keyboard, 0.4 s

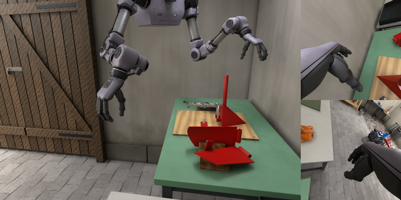R -135 267 694, 13 99 7, -74 15 -66, 34, tips 15 22 125, 23 71 126, 5 71 125, -13 71 122, -33 73 109. L 577 120 1174, 0 100 0, -60 0 80, 96, tips 15 12 123, 26 -105 124, 5 -106 125, -16 -106 122, -40 -102 103. Base. Camera 516, -1 29 96, 100 3 0

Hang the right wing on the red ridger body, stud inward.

R> x1 B -45 -40 14.7
